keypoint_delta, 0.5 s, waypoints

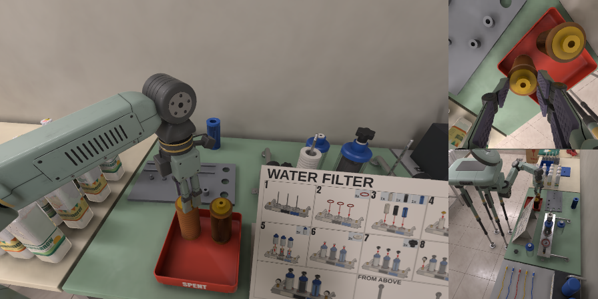R -92 389 330, 0 100 0, 61 0 -79, 44. Base. Camera 544, 0 61 79, 100 0 0

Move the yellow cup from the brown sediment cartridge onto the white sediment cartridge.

R500500500518500477482500523 B500500500
